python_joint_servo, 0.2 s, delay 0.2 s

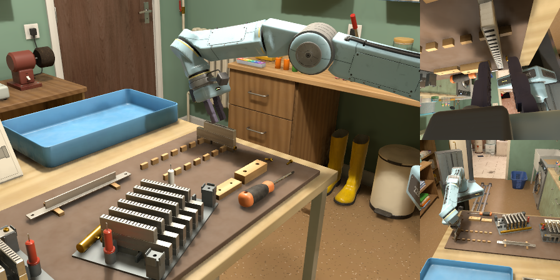R joints 22 73 -7 30 -36 134 -37, 650 -236 96, -37 30 -88, -62 -79 0, 21. Torso joints 581. Base. Camera 616 791 476, 4 -92 -40, -100 -5 1
arm.servo_j([0.389, 1.270, -0.118, 0.518, -0.637, 2.330, -0.642])
arm.gripper.move(0.021)
torso.move(0.581)
base.move(0.000, 0.000, 0.000)

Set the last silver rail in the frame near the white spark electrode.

arm.servo_j([0.395, 1.284, -0.106, 0.567, -0.579, 2.221, -0.585])
